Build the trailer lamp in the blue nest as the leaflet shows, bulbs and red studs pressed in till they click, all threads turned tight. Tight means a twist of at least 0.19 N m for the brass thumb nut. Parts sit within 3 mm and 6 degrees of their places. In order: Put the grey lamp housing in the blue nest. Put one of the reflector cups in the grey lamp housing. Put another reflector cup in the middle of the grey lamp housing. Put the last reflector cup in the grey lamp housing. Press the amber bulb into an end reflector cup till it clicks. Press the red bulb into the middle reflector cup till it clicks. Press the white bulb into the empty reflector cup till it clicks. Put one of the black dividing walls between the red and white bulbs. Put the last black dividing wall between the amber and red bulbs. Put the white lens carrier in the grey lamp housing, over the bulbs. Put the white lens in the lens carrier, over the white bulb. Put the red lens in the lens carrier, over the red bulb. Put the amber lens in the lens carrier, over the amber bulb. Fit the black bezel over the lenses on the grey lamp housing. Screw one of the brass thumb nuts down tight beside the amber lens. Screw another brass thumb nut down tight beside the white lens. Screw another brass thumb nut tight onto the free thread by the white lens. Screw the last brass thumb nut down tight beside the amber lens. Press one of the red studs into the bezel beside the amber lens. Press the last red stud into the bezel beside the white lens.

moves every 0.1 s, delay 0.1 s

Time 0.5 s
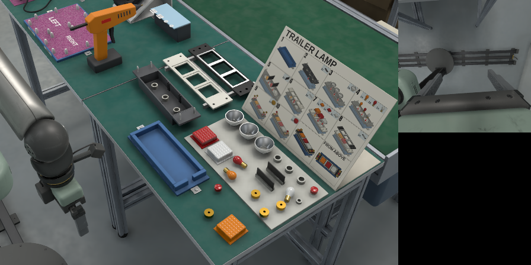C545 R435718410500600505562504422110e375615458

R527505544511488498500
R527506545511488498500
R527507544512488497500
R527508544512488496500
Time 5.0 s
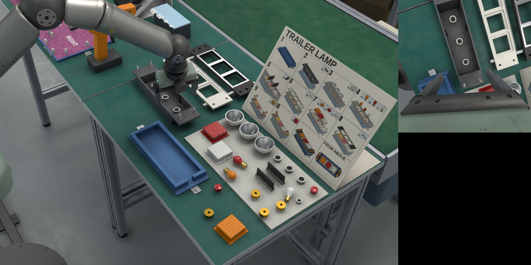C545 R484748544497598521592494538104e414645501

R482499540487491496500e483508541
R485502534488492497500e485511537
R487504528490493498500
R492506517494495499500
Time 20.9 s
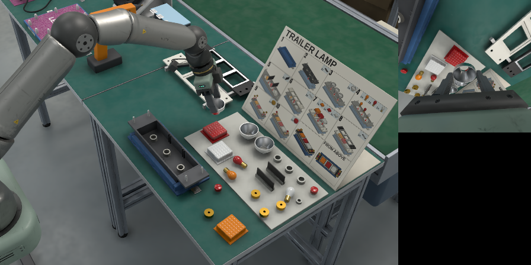C545 R512745527529595496517499599056e429646479

R452498483
R452502483
R453505484
R454509484499499501500
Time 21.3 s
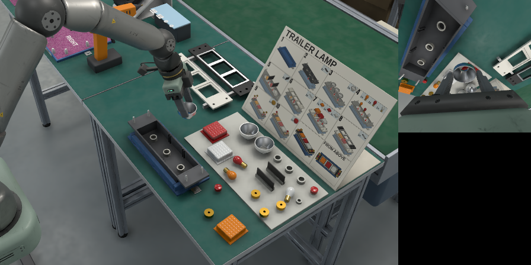C545 R490745520529596496517499599056e416633475

R456513484
R464518488
R474520491
R486517495
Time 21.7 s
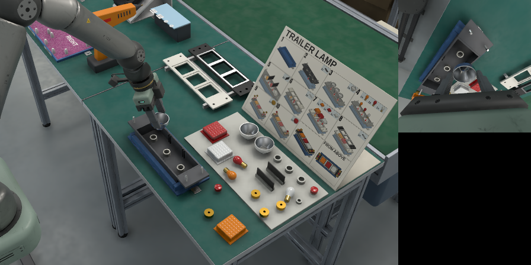C545 R473751514529596495516500599056e408630475

R494511498
R499505500
R500501500
hold
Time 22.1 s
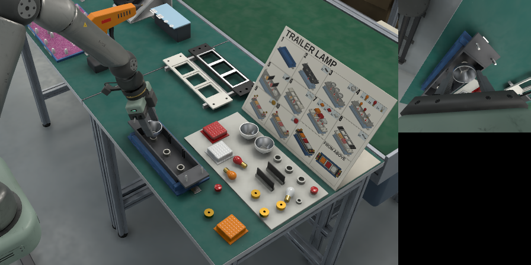C545 R470755513529596495516500599056e408630477

hold
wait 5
R500505501
R500510501
R501510500
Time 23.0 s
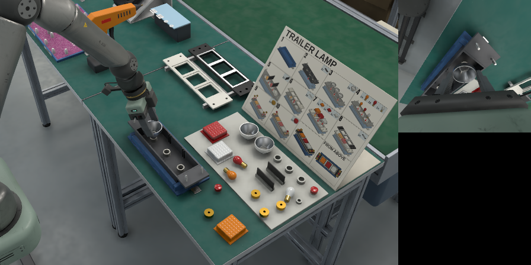C545 R470756513529596495516500599056e409631477

R501507500
R500504500
hold
hold
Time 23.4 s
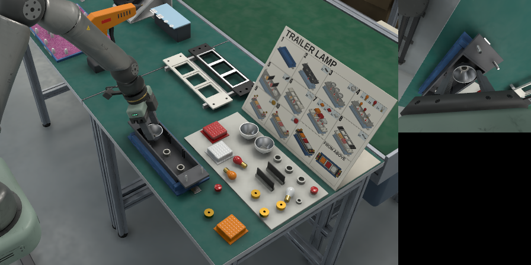C545 R470759513529596495516500599056e410633479

hold
R500504500e498503505
R500508500
R500506500
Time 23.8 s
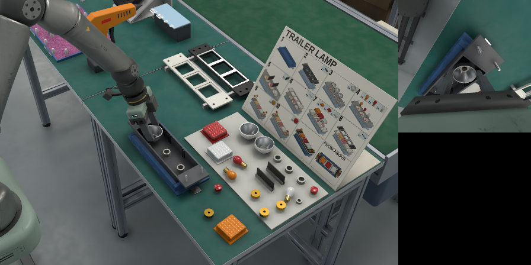C545 R470761513528596495516500599056e410634481

hold
hold
hold
R500501500500500500510
R500501500500500500504
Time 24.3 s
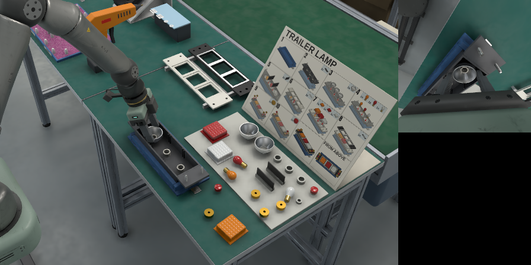C545 R470761513529596495516500599056e410634481

hold
hold
hold
hold
R500489501
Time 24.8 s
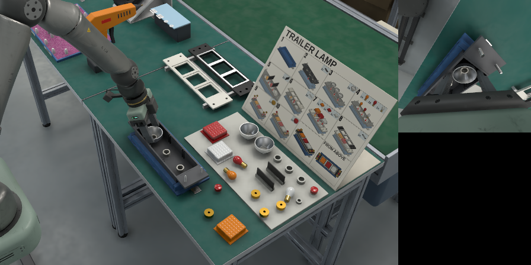C545 R470762513528596495516500599060e410634481

R503478501
R519476502500502499500
R536481505500505498500
R547487506499506498500
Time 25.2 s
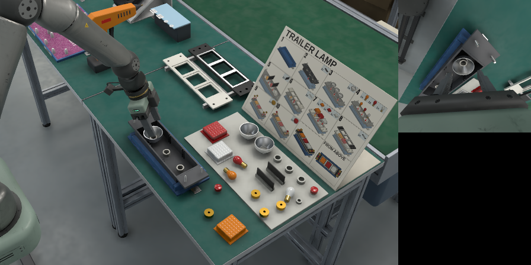C545 R474754514529596495517500599060e410631477

R551491506499506498512
R553494506499506497500
R553496506499506497500
R553497507499506497500
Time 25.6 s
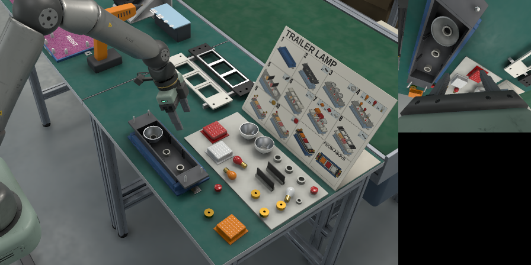C545 R499749516532594490528501596072e423641480

R553499507500506497500
R552501507500506497500e525534511
R552502506499505496500e526539511
R548505507499505496500e526542507
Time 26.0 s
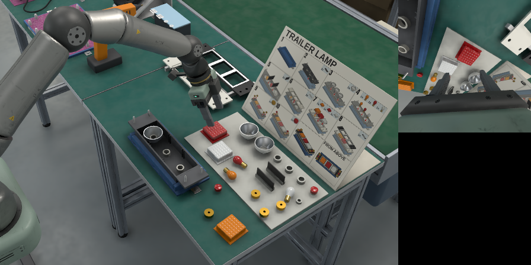C545 R522749519534593486537501593072e435657484

R541507505500505497500
R528508504
R515508503501501498500
R506504501
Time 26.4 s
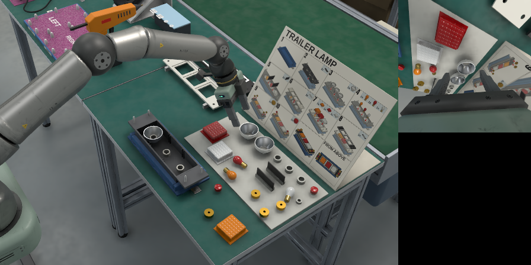C545 R537752520536592483542501591072e443670485

hold
R500500500500500500500
hold
hold
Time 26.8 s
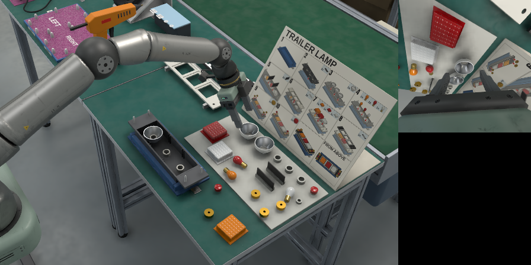C545 R539753521537591483542499591072e444672485

hold
hold
hold
R500500501
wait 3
R504509498
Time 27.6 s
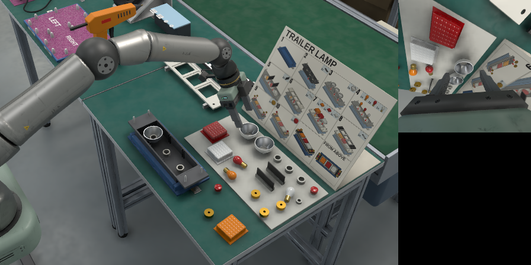C545 R539753521537591483542500591072e444672485

R507517496
R508519496
R507515497
R506513498
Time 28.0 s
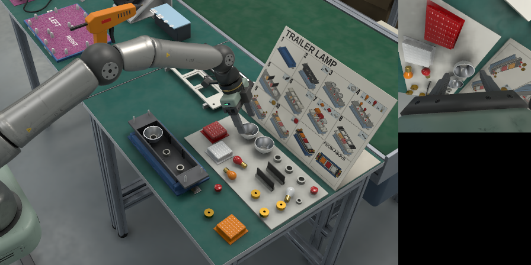C545 R541759520537591483542500591072e446677485

R504511498
hold
hold
R500500500500500500497
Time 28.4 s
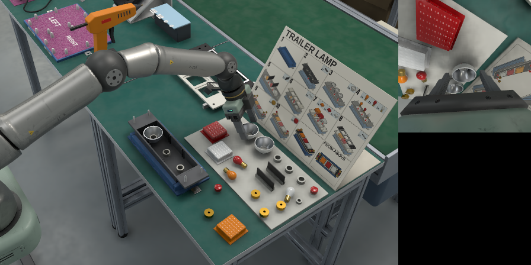C545 R543763519537591483542500591072e448680485

hold
R500500500500500500497
hold
R500500500500500500497
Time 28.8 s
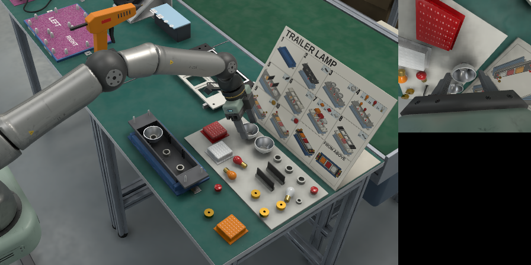C545 R543763519537591483542500591066e448680485

hold
R500500500500500500497
hold
R500500500500500500497
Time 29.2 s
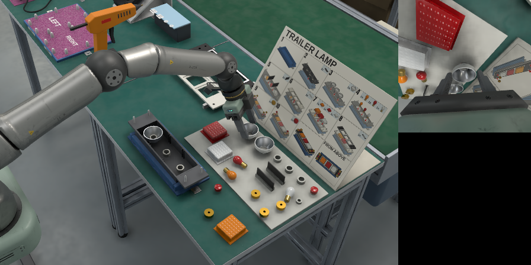C545 R543763519537591483542500591060e448680485

hold
R500500500500500500497
hold
R500500500500500500497
R500500500500500500497
R500500500500500500497
R500500500500500500497
R500500500500500500497
R500499500500500500497
R500493500500500500497
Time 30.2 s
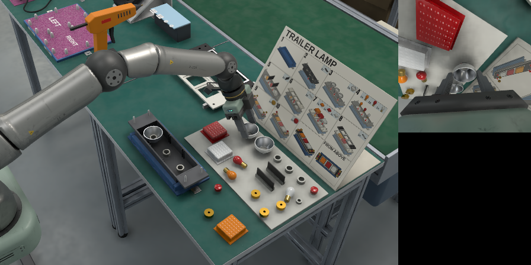C545 R543763519537591483542500591056e448680485

R499485500
R491474497500499500497
R481466494500497500500
R469468489500496500500
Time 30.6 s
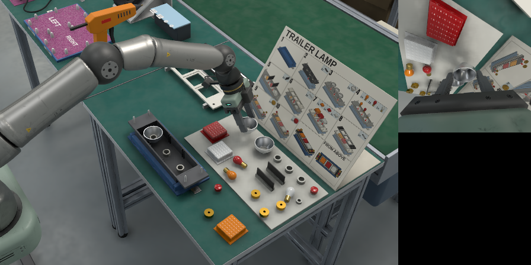C545 R540755518537591484541500591056e446674484

R460477485499495501500
R455485484499495501500
R454490484500495500500
R453495483500494500500e467462491
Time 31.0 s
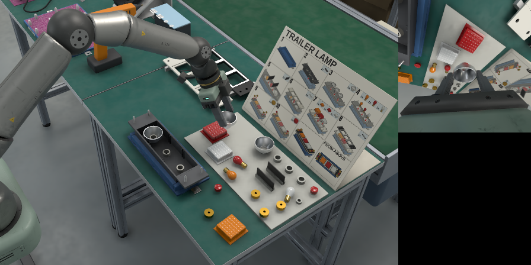C545 R520745511539591487533500595056e429646479

R452498483500494501500e468467491
R452502483500494501500
R453505483499494501500
R453510483499494501500
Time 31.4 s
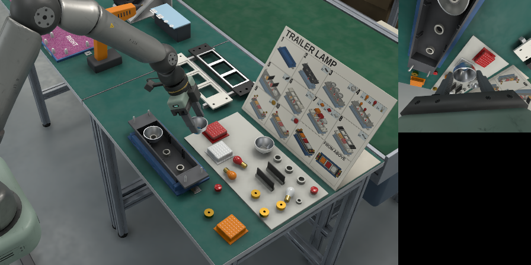C545 R501745505539591491524499597056e418635476

R456514484500495500500
R465518487500496500500
R475520492499497500500
R487517495
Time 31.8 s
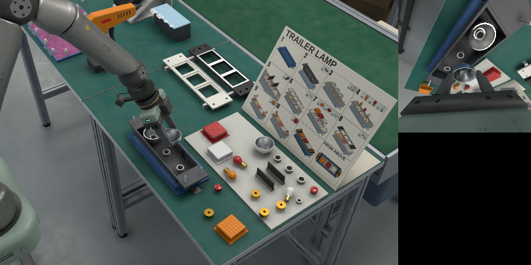C545 R482753499540591493516500599056e407629476

R495511498
R499505499
hold
R500500500
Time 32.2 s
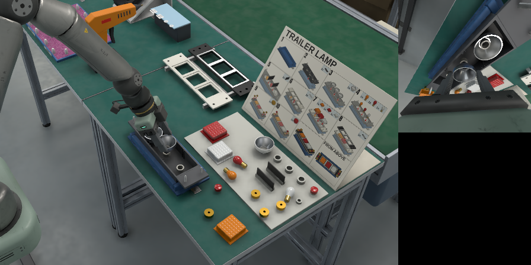C545 R481756498540591493516500599056e407630478

hold
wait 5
R500505500
R499509500
R499509500
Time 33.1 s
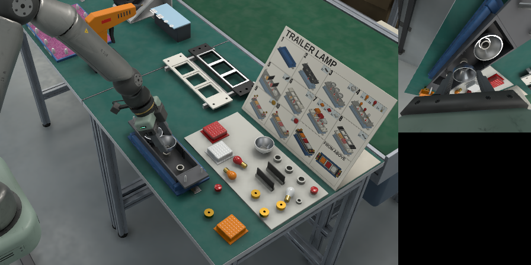C545 R481756498540591493516500599056e408631478

R500507500
R500505500
hold
hold
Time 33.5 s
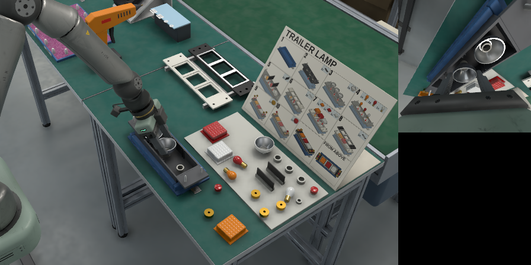C545 R481759498541591493516500599056e408632480

R499498499
R499494499
R500491500
R500493500
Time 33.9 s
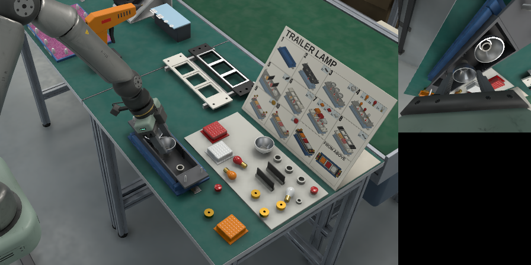C545 R480757498540591493516500599056e407631478

hold
R500499500
hold
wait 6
R500505500
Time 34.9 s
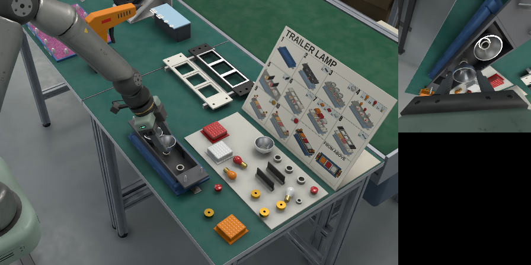C545 R480756498540591493516500599056e407630478

R500509500
R500510500
R500507499
R500504500
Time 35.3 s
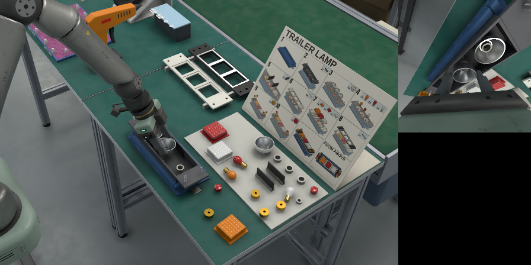C545 R480759498540591493516500599056e408632480

hold
R500501500501500500497
R500500500501500500497
hold
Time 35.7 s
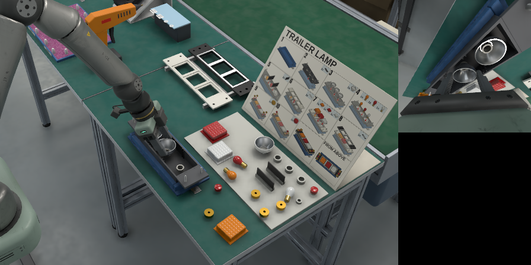C545 R480760498540591494516499599056e409633480

hold
hold
R500500500500500500497
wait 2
R500504500
R500508500
hold
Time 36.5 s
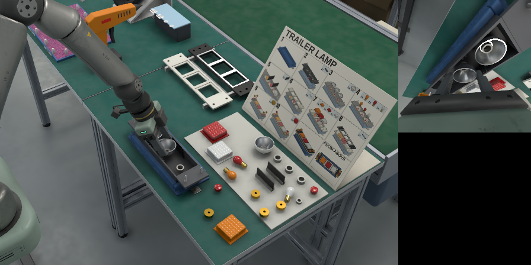C545 R480761498540591494516500599056e409634481

R500501500
hold
hold
R500500500500500500505
hold
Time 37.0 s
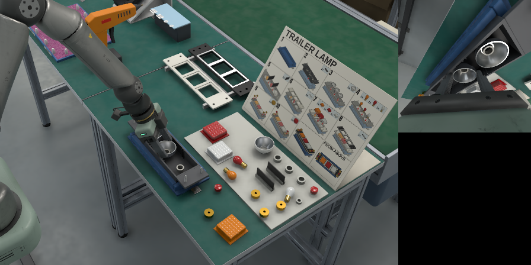C545 R480762498540591494516499599056e409634482

hold
hold
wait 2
R500490500
R503479500500501500500
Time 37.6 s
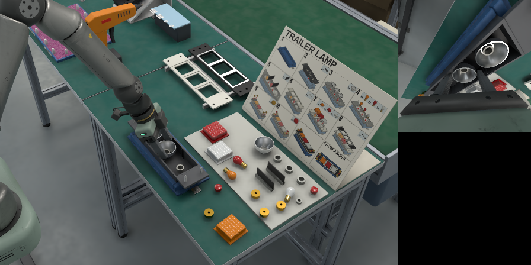C545 R480762498540591494516500599061e409633480

R518476502500503500500e505493486
R536480505500504501500e517502490
R547486507500505501500e526510494
R551491507500505500512
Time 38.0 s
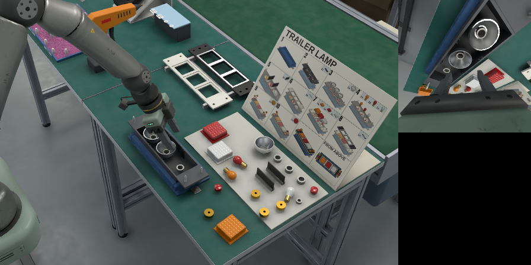C545 R489753499539592492520500598061e412631476

R552494507500505500500
R552495507500506500500
R553497507500506499500
R553499507500506499500
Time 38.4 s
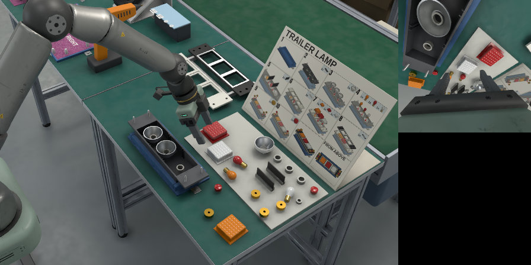C545 R512749502538592489529500596073e426640475

R553500507500506499500
R552502507500506499500
R548505507500505499500
R542506506501504499500
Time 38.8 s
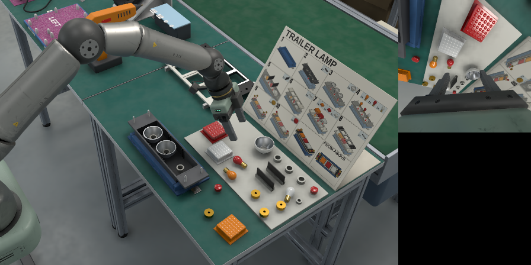C545 R535750504537592484538501593073e441656477

R528507505501503499500
R515508503
R507505501
hold
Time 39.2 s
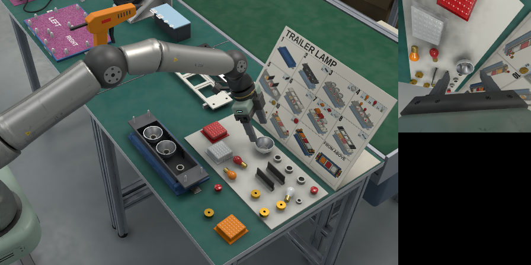C545 R549753506537592483542500591073e450673477

hold
hold
hold
R503508498
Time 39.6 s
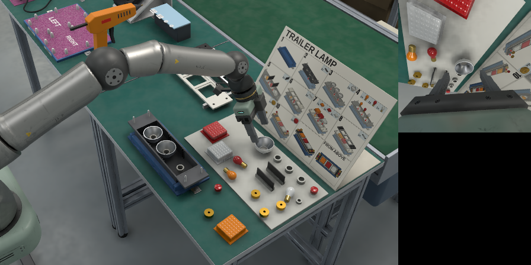C545 R549753506537591483542500591073e450673477

R507517497
R508519496
R506516497
R505512498
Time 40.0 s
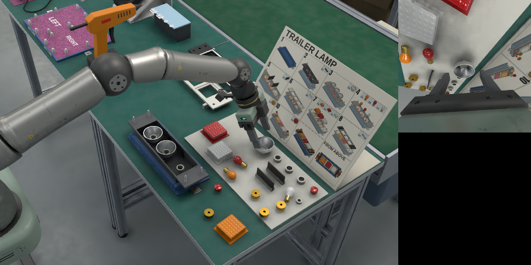C545 R551759505537591483542500591073e452678476

R504511498
R502506498
hold
hold
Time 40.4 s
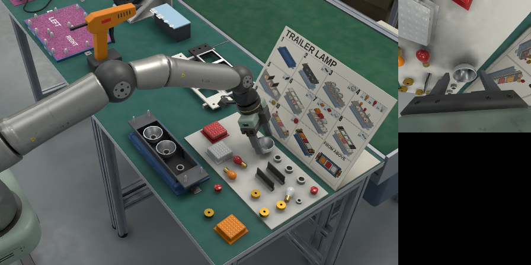C545 R553764504537591483542500591073e454682476

R500499501500500500497
hold
R500500500500500500497
hold
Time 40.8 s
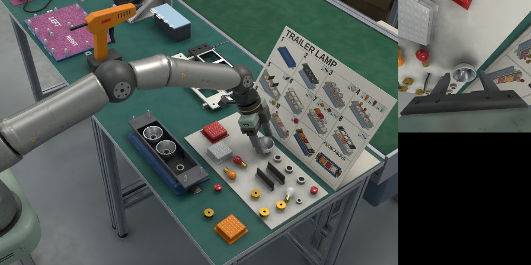C545 R553763504537591483542500591070e454682476

R500500500500500500497
hold
R500500500500500500497
hold
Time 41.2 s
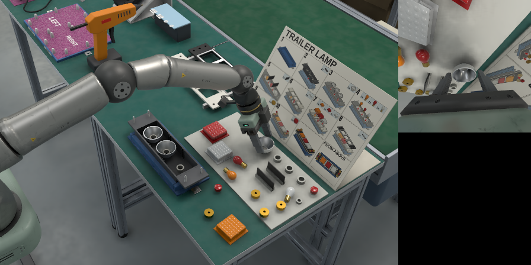C545 R553763504537591483542500591064e454682476

R500500500500500500497
hold
R500500500500500500497
hold
R500500500500500500497
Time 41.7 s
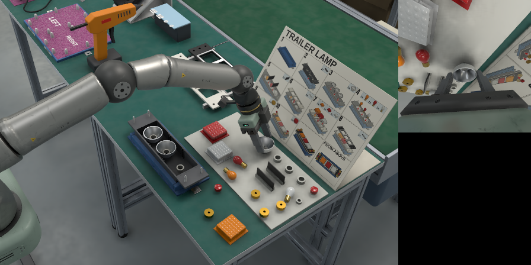C545 R553763504537591483542500591056e454682476

R500500500500500500497
R500500500500500500497
R500500500500500500497
R500500500500500500497
R500500500500500500497
R500500500500500500497
R500497500
R500490500500500500497
R495479498
R487469495500499500500
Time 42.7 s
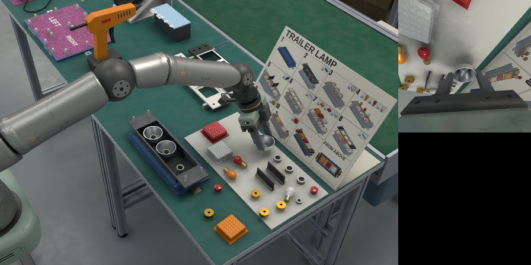C545 R552759504537591483542500591056e453677476

R476466491500497500500
R464473487500495501500e471443495
R457481485500495501500
R454487484500495500500
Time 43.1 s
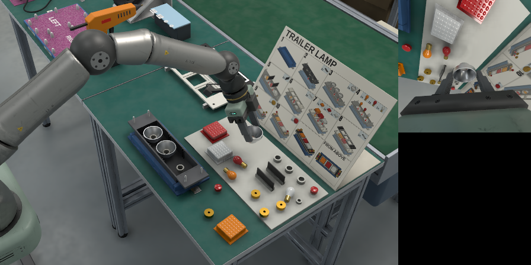C545 R540747499538591486537499593056e445659474

R453492482499494500500
R452496482499494501500
R452501483500494501500
R452504483500495501500
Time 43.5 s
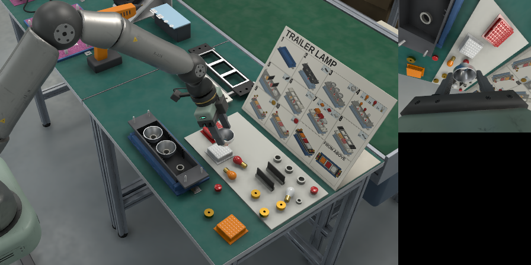C545 R516744491540591490527499596056e427636468

R453508483500495501500
R455512483499494500500
R460516485499495500500
R469519490500497501500
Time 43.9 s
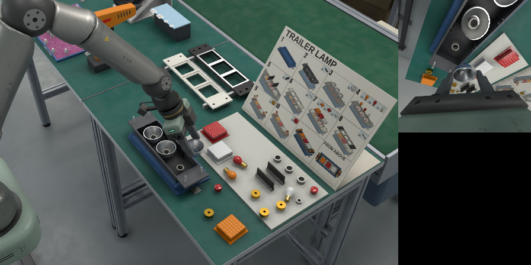C545 R496749484540591493519500598056e416629466

R481519493500498501500
R491514497
R497508499
hold
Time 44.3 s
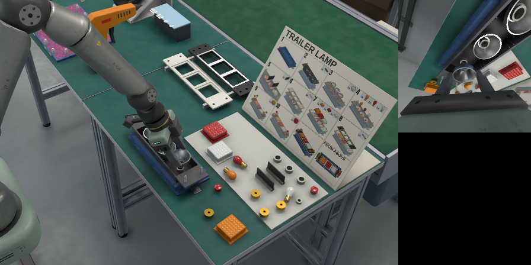C545 R491755483540591493517500599056e415629469

hold
hold
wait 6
R500505500
R500510500
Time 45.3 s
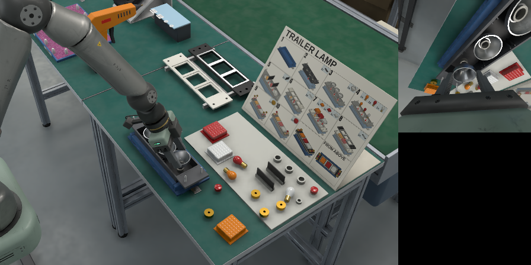C545 R491756483540591493517500599056e416630470

R500510500
R500507500
R499505500
hold
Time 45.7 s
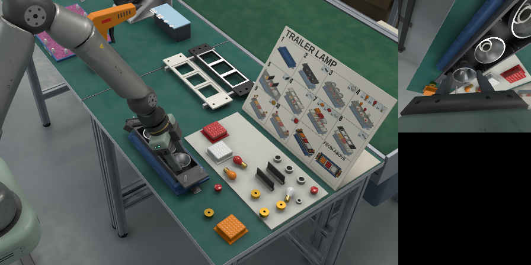C545 R491759483540591493517500599056e417632472

hold
hold
R499499499500500500497
R499494499
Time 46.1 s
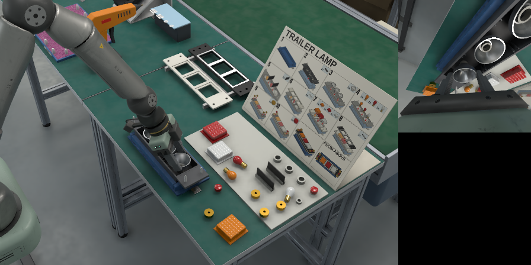C545 R491759483540591493517500599056e416632472

R500491500
R501493500
R501496500500500501500
R500498500
